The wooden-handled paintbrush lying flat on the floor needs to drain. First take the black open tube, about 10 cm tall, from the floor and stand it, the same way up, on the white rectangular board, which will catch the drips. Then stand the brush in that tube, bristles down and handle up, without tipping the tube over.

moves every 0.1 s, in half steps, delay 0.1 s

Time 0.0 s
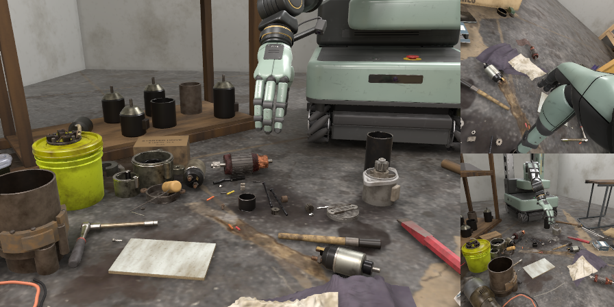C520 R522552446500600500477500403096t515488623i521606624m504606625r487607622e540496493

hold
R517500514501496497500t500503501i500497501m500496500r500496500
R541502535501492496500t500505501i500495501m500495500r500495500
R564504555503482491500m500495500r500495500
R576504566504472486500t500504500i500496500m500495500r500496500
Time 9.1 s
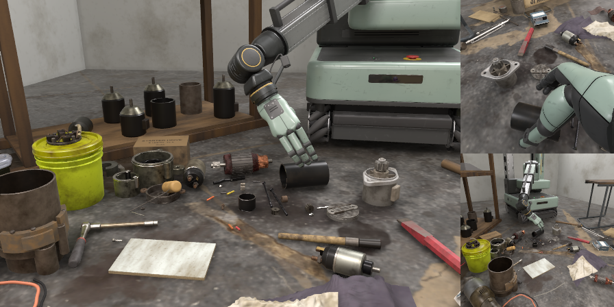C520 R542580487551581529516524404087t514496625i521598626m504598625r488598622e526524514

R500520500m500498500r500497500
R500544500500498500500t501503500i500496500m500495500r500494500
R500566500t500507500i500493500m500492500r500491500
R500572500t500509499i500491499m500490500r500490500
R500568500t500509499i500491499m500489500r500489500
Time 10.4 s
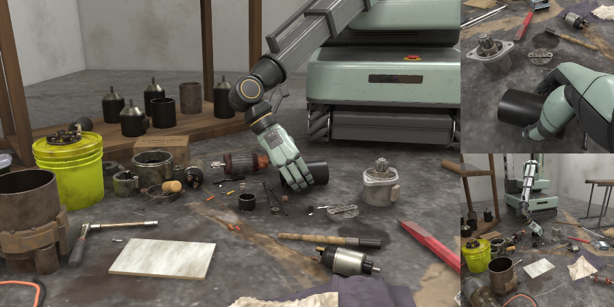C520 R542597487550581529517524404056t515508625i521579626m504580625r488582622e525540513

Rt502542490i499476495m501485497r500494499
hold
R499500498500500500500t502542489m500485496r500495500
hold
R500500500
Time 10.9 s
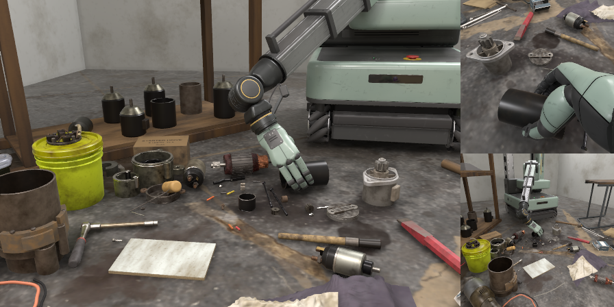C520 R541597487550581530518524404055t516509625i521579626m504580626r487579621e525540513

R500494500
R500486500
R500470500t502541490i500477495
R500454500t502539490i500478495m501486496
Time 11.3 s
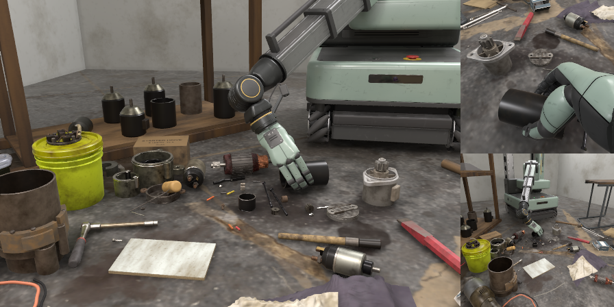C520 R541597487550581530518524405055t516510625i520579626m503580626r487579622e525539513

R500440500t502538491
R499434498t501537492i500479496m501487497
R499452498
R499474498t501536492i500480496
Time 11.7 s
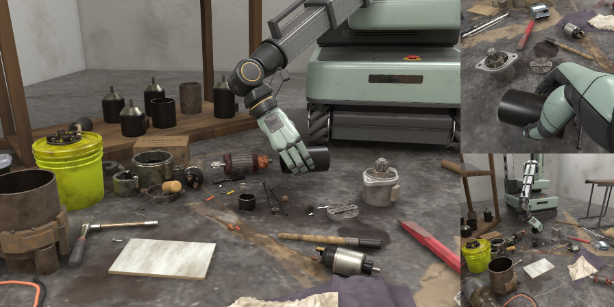C520 R542586487550581529517524404055t515509625i521579626m503580626r487579622e525531514

hold
hold
R488470489501500502500
R476446476498498507500
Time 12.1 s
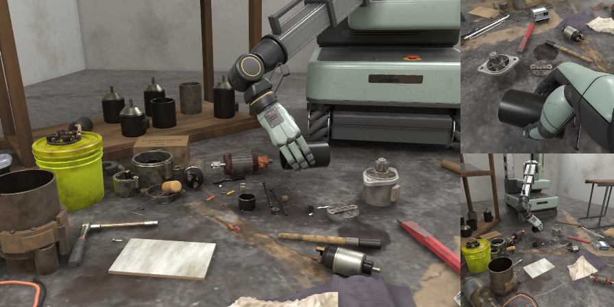C520 R542585487550581529518524404055t515509625i521579626m503580626r487579622e525529513

R458444454493496519500
R447464439489494531500
R441482433487494538500
R441490433485494540500
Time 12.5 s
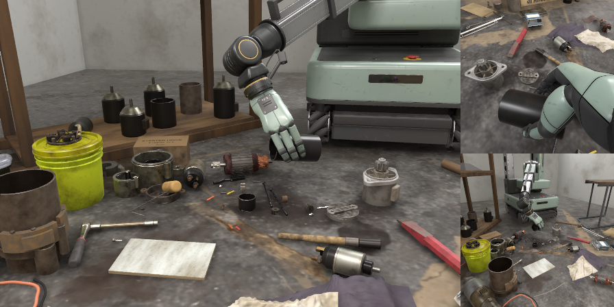C520 R533577479538588527517522404055t515509625i521579626m503580626r487579622e523520508

R444494436486494542500
R444496436486494542500
R445496438484494543500
R444496436484492543500
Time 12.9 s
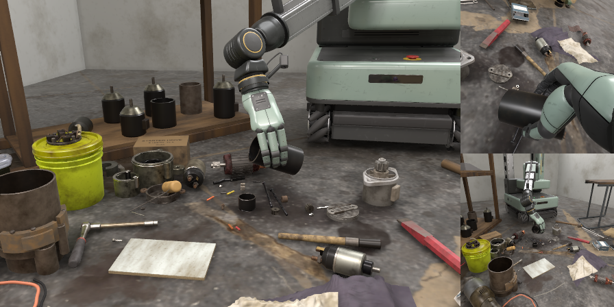C520 R522577466513597520516517403055t515509625i521579626m504580626r487579622e524516500

R445496438484492543500
R446498435486492542500
R447498437484494543500
R445498438484494543500
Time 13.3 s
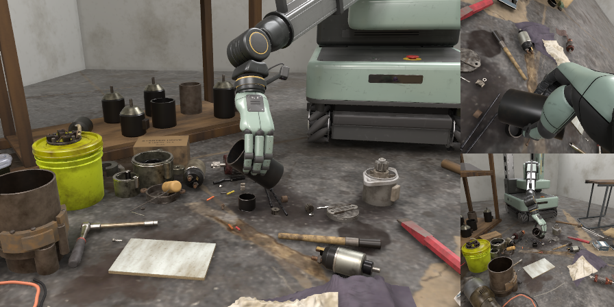C520 R511577454486599510516512402055t515509625i521579626m504580626r487579622e526515494

R445498438484494543500
R445500438486492542500
R445500438486492542500
R445500438484494543500
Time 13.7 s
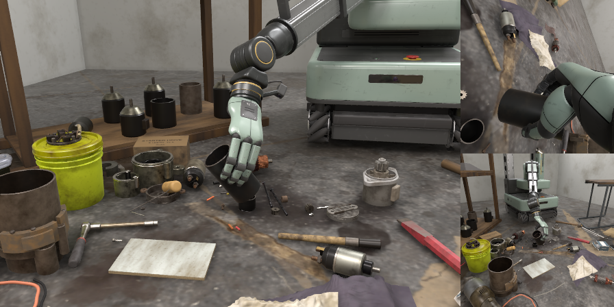C520 R500578443461592500518508402055t516509625i521579626m504580626r487579622e527519488

R445500438484494543500
R445502438485494545500
R443504438487492544500
R442504436486492542500
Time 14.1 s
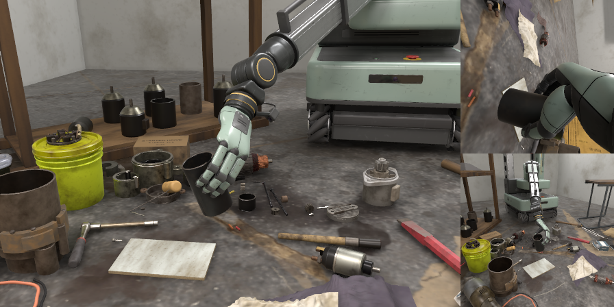C520 R488578431438578490520503402055t516509625i521579626m504580626r487578622e526525481

R436506430485494540500
R433512427486494536500
R441530439491496524500
R456548455
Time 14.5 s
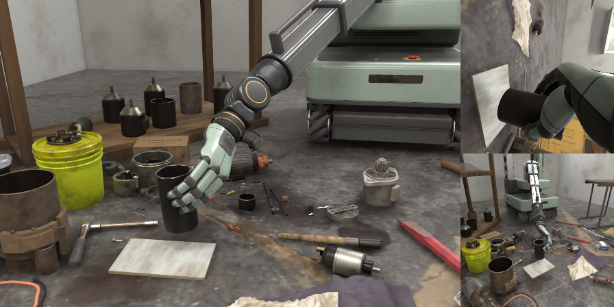C520 R476580417422560481524500403055t517509625i521579626m504579626r487578622e522535473

R472554471499500504500t498536492r501496499
R487548485
R496534495
R502524499
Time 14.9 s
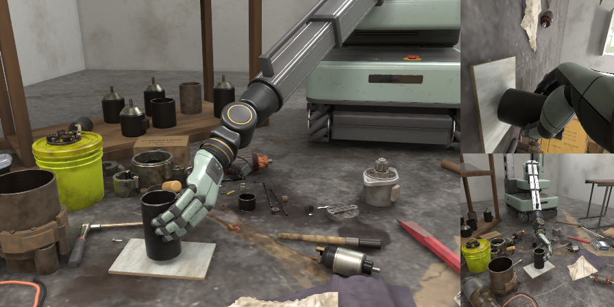C520 R471589412420557480524500403055t516509625i522579626m504579626r488578621e517546466

R502514499
hold
R501504502
hold
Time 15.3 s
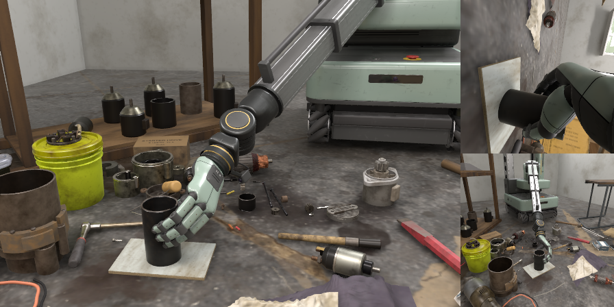C520 R471591412420557480524500403055t515509624i521579625m504579626r488579621e517549466

hold
hold
R500506500t500519498i500490499m500494499r500498500
Rt501500500i500499500m500499500r500499500
Rt500499500i500501500m500501500r500501500
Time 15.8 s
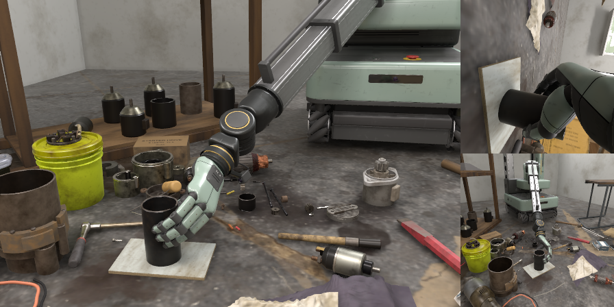C520 R471592412420557480524500403056t514509624i521579625m503580626r488579621e517549466

hold
Ri500501500m500501500r500502500
Rt501500500i500501500m500501500
Rt501496500i500505500m500505500r500505500
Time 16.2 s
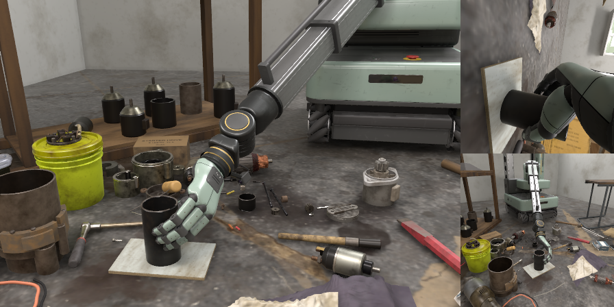C520 R471592412420557480524500403060t514506624i521581626m503581626r488581621e517549466

R503498501t501495500i500508500m500507500r500508500
R511490503t500494500i500510500m501509500r500510500
R523480505t500494500i500510500m501510500r500511500
R538460509t500493500i500510500m500510500r500510500
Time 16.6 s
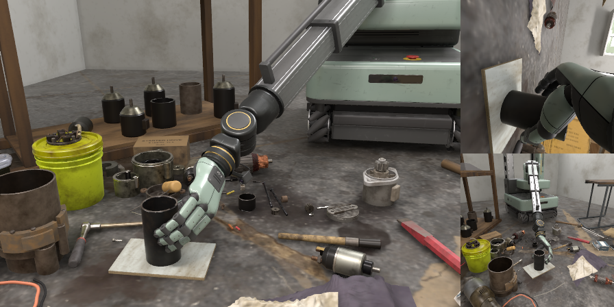C520 R472592413420557480524500403075t515500624i521591626m504590626r488590622e517549466

R548442512i500506500
R548418512t500498500
R541404510
R527398506
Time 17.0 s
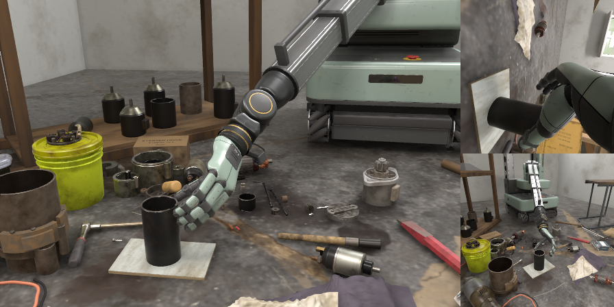C520 R480580415420557480525500403089t515495624i521599626m504598626r488598622e525540469

R514408504
R505438503
hold
R500494500
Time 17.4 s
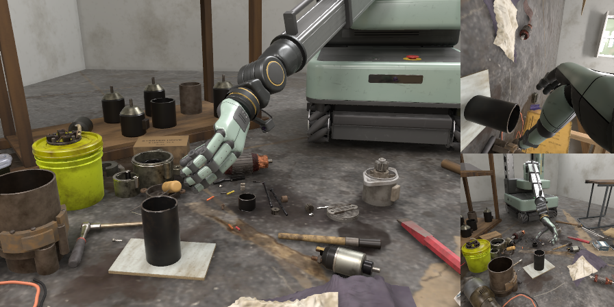C520 R483566415420557480524500403089t515495624i521599626m504598626r488598622e529526471

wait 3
Ri499501500m500494499r500499500
Rt500497500i497503500m500475492r500482498
Rt500495499i495505498m501454473r501453482
Rt500494499i495505498m502458458r502447458
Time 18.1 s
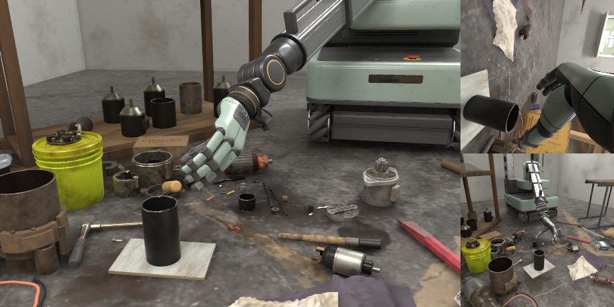C520 R483566415420557480524500403085t515494624i520601626m503588624r488593621e529525471

Rm504475461r501466450
Rm502492482r501489470
Rt501499500m500498493r501498490
Rm500499496r501500495
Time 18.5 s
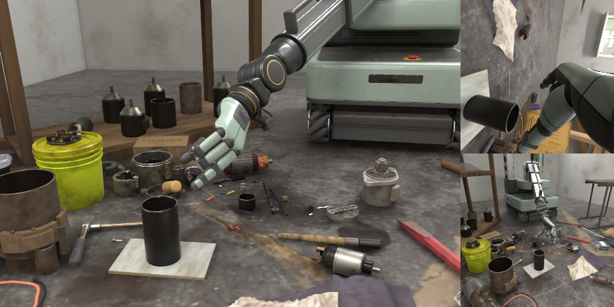C520 R483566415420557480524500403072t514488623i515606624m506544579r489540571e529525471

hold
hold
Rm500500499
hold
hold
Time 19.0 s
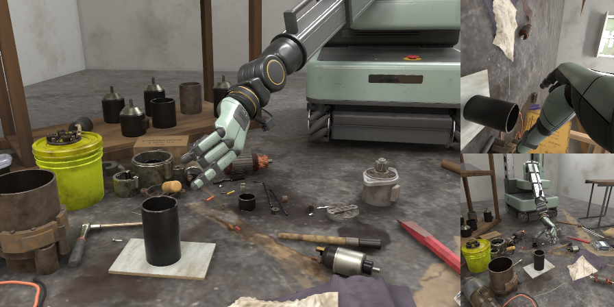C520 R483566415420557480524500403072t515488623i515606624m506543575r490540566e529525471

R529500506499504492500t500504501i500490502
R557500514500508481500t500507502i500487502
R575500518501514470500t500509501i500486499
R575500518501516464500t500510500i500489493
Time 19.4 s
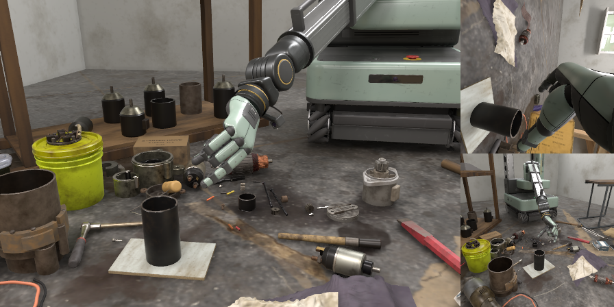C520 R489566417424562482521499402061t515493624i515594625m506544574r490540566e532524471

R574502514500518460500t500509499i500490488
R572504515500518460500t500509494i501491485
R570508516499520458500t500510488i500497492
R568512516499518458500t500511484i500497495
